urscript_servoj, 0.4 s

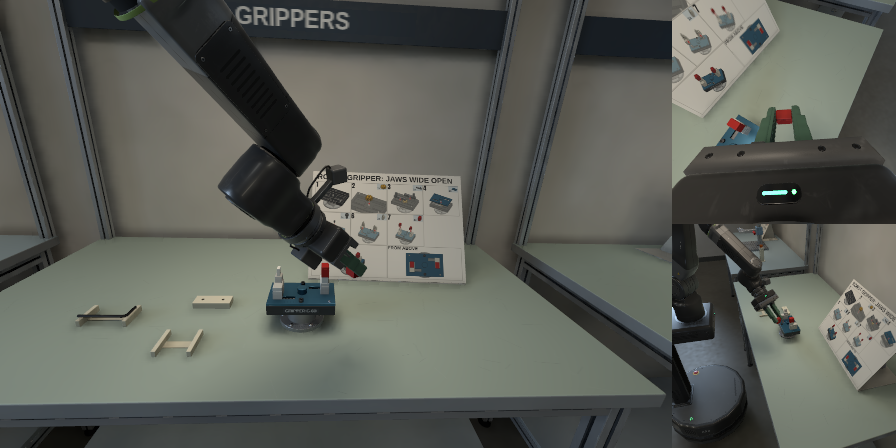R joints 33 27 102 107 -15 86, 471 -309 166, 45 -59 -68, -80 -60 0, 21. Torso joints 497. Base. Camera -1 -278 396, 95 0 -32, 1 -100 4
servoj([0.5701, 0.4730, 1.7878, 1.8744, -0.2703, 1.5005])
rq_move(205)
set_torso([0.497])
set_base([0.000, 0.000, 0.0000])

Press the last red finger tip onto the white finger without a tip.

servoj([0.2582, 0.4449, 1.7578, 1.9959, -0.6663, 1.7329])
rq_move(254)
set_base([0.000, 0.000, -0.0001])
